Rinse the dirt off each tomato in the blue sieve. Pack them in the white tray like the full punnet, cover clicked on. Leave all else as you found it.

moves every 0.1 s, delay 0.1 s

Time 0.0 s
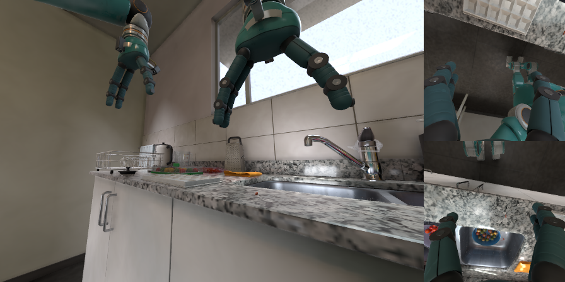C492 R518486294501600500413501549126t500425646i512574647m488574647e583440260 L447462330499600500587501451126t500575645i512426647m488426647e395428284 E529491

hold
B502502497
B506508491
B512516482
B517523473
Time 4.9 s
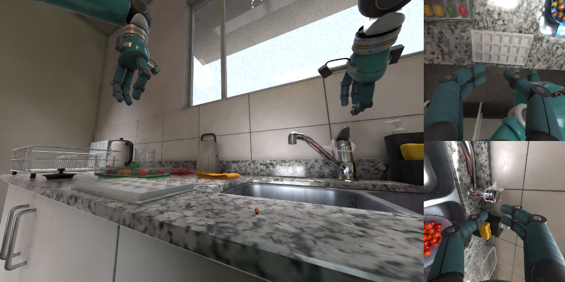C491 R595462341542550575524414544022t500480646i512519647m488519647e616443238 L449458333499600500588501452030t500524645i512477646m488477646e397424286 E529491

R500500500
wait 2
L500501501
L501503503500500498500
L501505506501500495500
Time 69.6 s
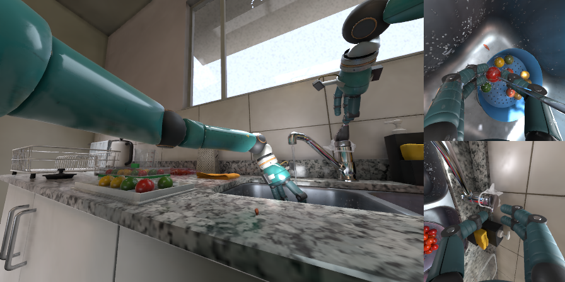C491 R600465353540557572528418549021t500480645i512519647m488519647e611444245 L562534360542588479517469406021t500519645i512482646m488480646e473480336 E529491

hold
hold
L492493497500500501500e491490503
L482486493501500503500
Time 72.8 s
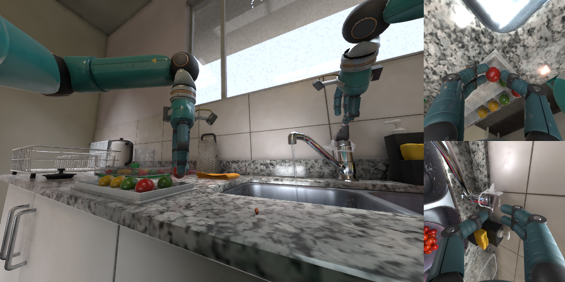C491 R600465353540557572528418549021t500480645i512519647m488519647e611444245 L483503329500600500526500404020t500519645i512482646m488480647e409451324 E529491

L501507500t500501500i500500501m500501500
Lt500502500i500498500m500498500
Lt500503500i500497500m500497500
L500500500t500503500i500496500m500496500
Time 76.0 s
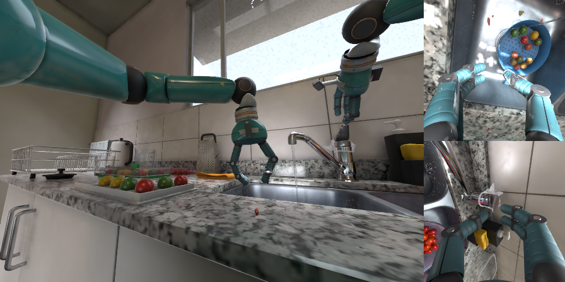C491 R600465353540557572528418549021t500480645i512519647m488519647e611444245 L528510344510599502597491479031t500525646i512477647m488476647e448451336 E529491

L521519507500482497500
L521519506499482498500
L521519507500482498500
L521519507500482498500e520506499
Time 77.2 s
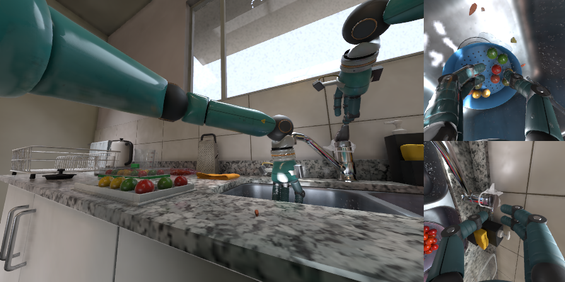C491 R600465353540557572528418549021t500480645i512519647m488519647e611444245 L555534352514599510582483554031t500525646i512477647m488476647e474463334 E529491

hold
hold
hold
hold
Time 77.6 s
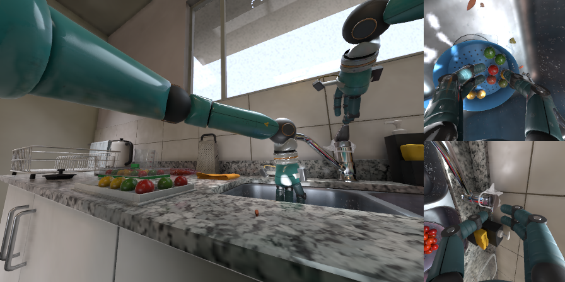C491 R600465353540557572528418549021t500480645i512519647m488519647e611444245 L556535353514598510580483558031t500525646i512477647m488476647e476464334 E529491

L495505506
L490512511
L489519512
L492522509
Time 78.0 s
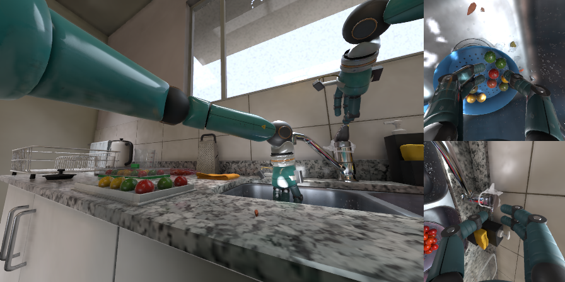C491 R600465353540557572528418549021t500480645i512519647m488519647e611444245 L554538355514598510580482558031t500525646i512477647m488476647e474466335 E529491

L496520504
L499516501
L500514500
L500513500t500496500i500504500m500506499
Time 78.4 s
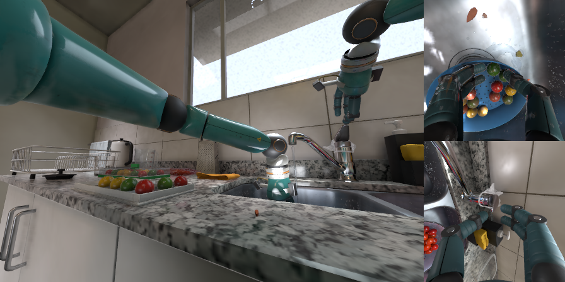C491 R600465353540557572528418549021t500480645i512519647m488519647e611444245 L552547357514598510580483558031t500524646i512477647m488476647e473471336 E529491

L500509500t500495500i500505500
L500505500t500495500m500506500
L500502500t500499500i500501500m500501500
Lt500497498i500502499m500502499
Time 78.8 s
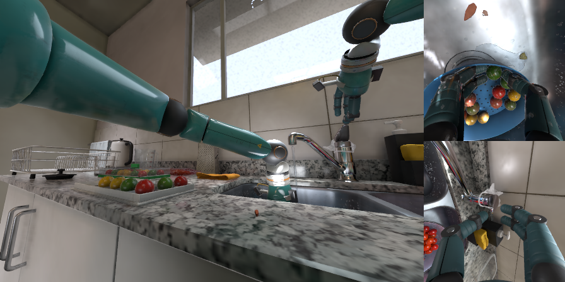C491 R600465353540557572528418549021t500480645i512519647m488519647e611444245 L552550358514598511580482558023t500521646i512480647m488481646e474472336 E529491

Lt500495498i500503499m500502499
Lm500503499
Lt500494499i500505499m500503499
Lm500504499
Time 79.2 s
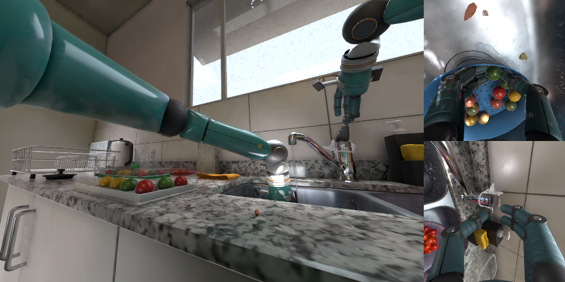C491 R600465353540557572528418549021t500480645i512519647m488519647e611444245 L552550358514598511580482558022t500520645i512480646m488482646e474472336 E529491

hold
L500499500501500500500
L500492499504500501500
L501482499508501501500
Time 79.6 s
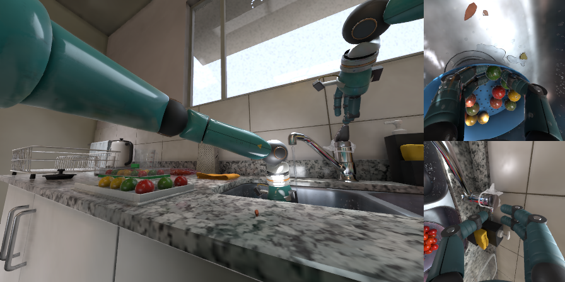C491 R600465353540557572528418549021t500480645i512519647m488519647e611444245 L552550357514598511580482557021t500519645i512481646m488483646e474472336 E529491

L504474499512501500500t500494498i500506498m500504499
L509471500515501500500
L518477500516501500500
L525483501516501500500e526485488
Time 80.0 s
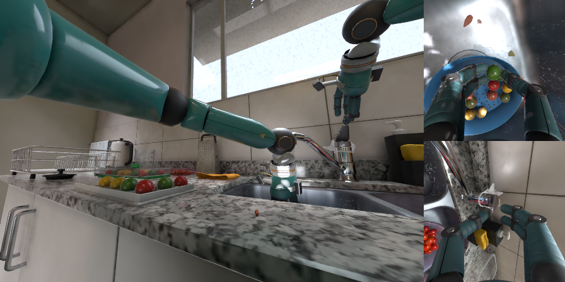C491 R600465353540557572528418549021t500480645i512519647m488519647e611444245 L554539358514594530581472552020t500519645i512481646m488483646e476463334 E529491

L523490501513500501500
L517493501509500500500
L509498501
hold
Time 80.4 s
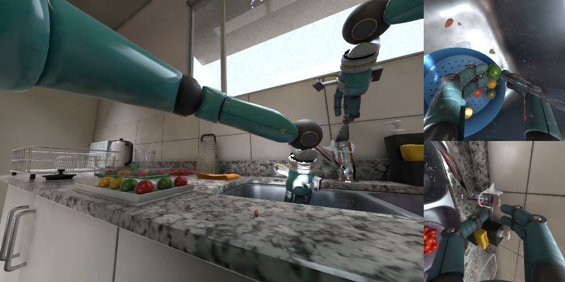C491 R600466353540557572528418549021t500480645i512519647m488519647e611444245 L562535358513589544581465547020t500519645i512481646m488483646e484461330 E529491

L500500500
hold
hold
hold
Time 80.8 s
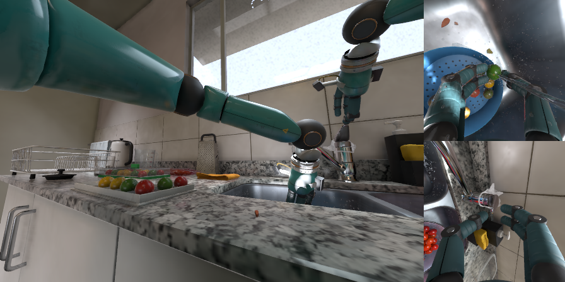C491 R600466353540557572528418549021t500480645i512519647m488519647e611444245 L563535358514588545581464546020t500519645i512481646m488483646e484461330 E529491

hold
L491492498499500501500
L480483496498500501500
L470474494496500501500
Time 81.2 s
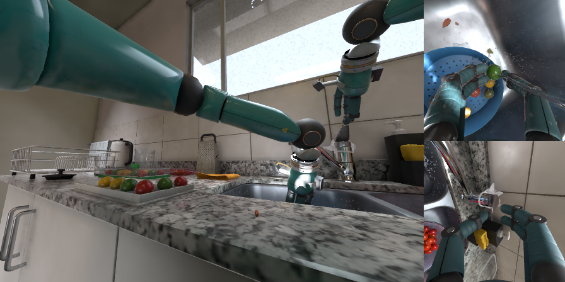C491 R600466353540557572528418549021t500480645i512519647m488519647e611444245 L562534358513589544581465546020t500519645i512481646m488483646e483460330 E529491

L464469493495501502500
L460465492495501502500
L459465492495500502500
L459465492494500502500
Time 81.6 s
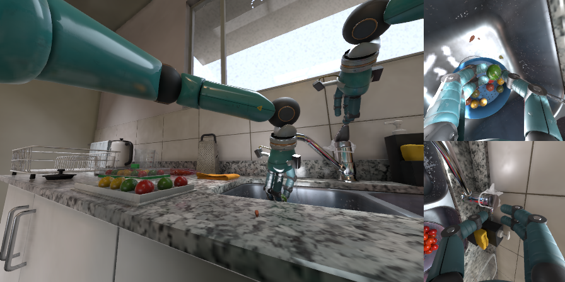C491 R600466353540557572528418549021t500480645i512519647m488519647e611444245 L547521355512591539582469547020t500519645i512481646m488483646e468451333 E529491

L459465492494501502500
L458467492494501502500
L456470491494500503500e459487493
L454475490494500503500e458489491
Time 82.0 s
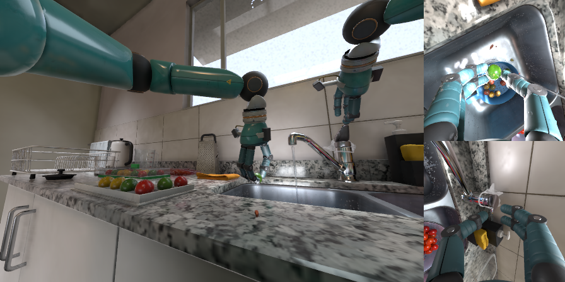C491 R600466353540557572528418549021t500480645i512519647m488519647e611444245 L529506351511594532583474549020t500519645i512481646m488483646e449444333 E529491

L452481490494500503500e456493490
L449487490495501502500
L447493490495501502500
L447496489494500502500
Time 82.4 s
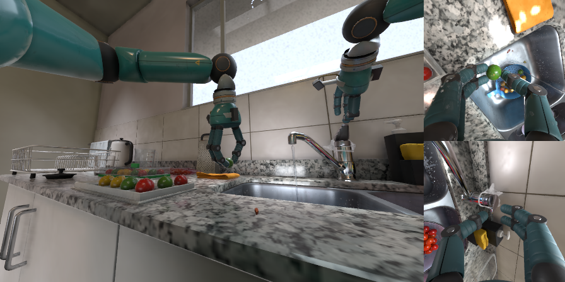C491 R600465353540557572528418549021t500480645i512519647m488519647e611444245 L505497346508597523585481550020t500519645i512481646m488483646e424441327 E529491

L448498489494500502500
L447499489494501503500
L447499489495501503500
L447499489495500502500
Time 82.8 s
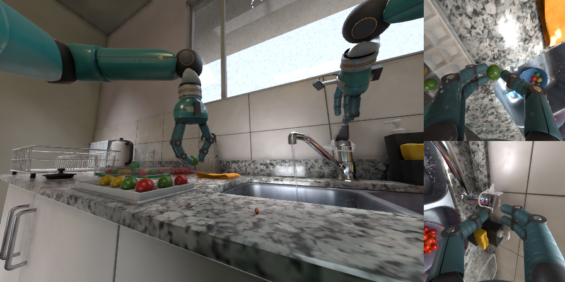C491 R600465353540557572528418549021t500480645i512519647m488519647e611444245 L485496342505599516586487550020t500519645i512481646m488483646e409445321 E529491

L447499490494500502500
L447499489494501503500
L448499489495501503500
L449503490495500502500
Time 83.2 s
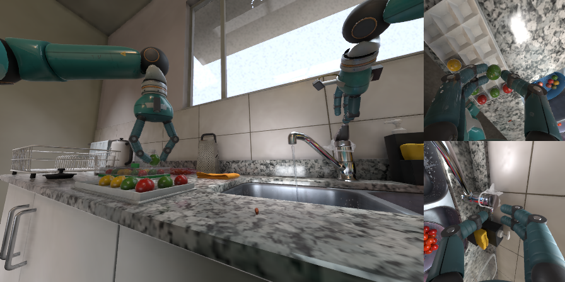C491 R600465353540557572528418549021t500480645i512519647m488519647e612444245 L462495337503600508586493550020t500519645i512481646m488483646e391452310 E529491

L452506491495500502500e474521470
L462508492496501502500e481516475
L475509495497501501500e489508482
L488506498498500501500
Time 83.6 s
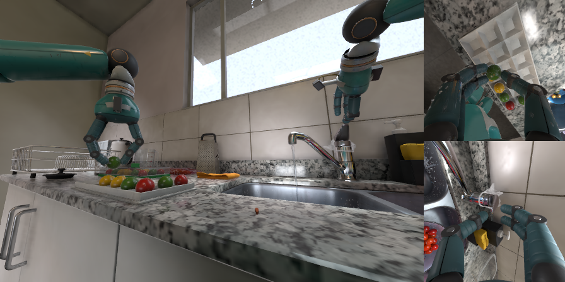C491 R600465353540557572528418549021t500480645i512519647m488519647e612444245 L442498332501600502587498550020t500519645i512481646m488483646e380460297 E529491

L497502499
L500500500
hold
hold
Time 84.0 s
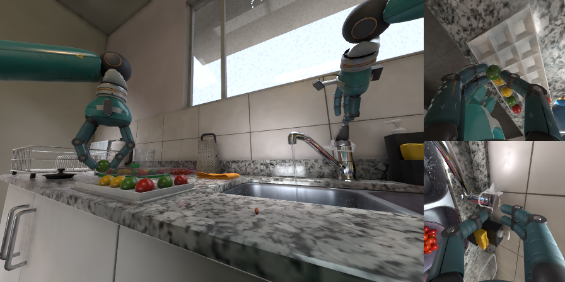C491 R600465353540557572528418549021t500480645i512519647m488519647e611444245 L439499331500600500587500550020t500519645i512481646m488483646e378461294 E529491

L499506500
L498511500
L497513499
L497512499t500495498i500504499m500503499
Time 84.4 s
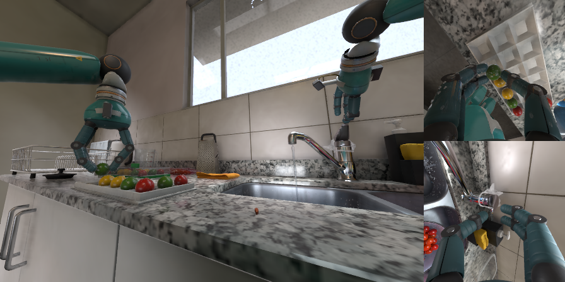C491 R600465353540557572528418549021t500480645i512519647m488519647e611444245 L439502332500600500587500550020t500519645i512481646m488483646e378461293 E529491

L498509500t500498500i500501500m500501500
L499505500t500501500i500499500m500499500
L500502500t500502500i500498500m500498500
Lt500503500i500497500m500496500
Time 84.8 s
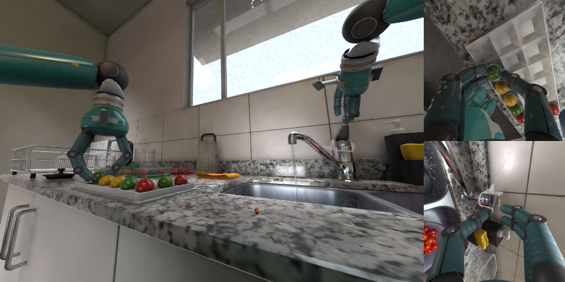C491 R600465353540557572528418549021t500480645i512519647m488519647e611444245 L438506331500600500587500550022t500520646i512480647m488482646e377462291 E529491

Lt500503500i500497500
Lt500503500i500498500m500497500
Lm500497500
hold
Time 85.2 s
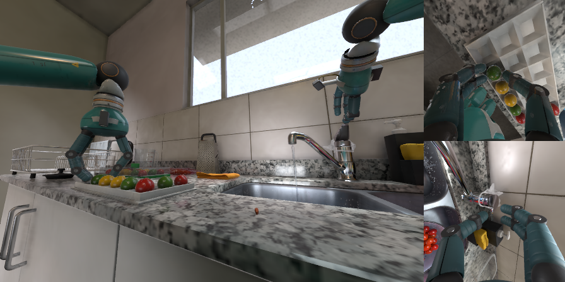C491 R600465353540557572528418549021t500480645i512519647m488519647e611444245 L438506331500600500587500550029t500524646i512477647m488479646e377462291 E529491

hold
hold
hold
L500488500i500499500
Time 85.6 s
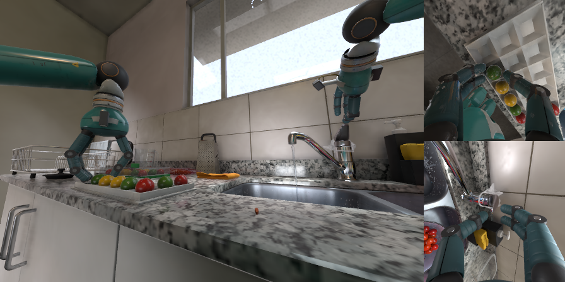C491 R600465353540557572528418549021t500480645i512519647m488519647e611444245 L438506331500600500587500550030t500524646i512477647m488477646e377462291 E529491

L503478500
L519478502501499500500
L536484505501498500500
L547492506501498500500
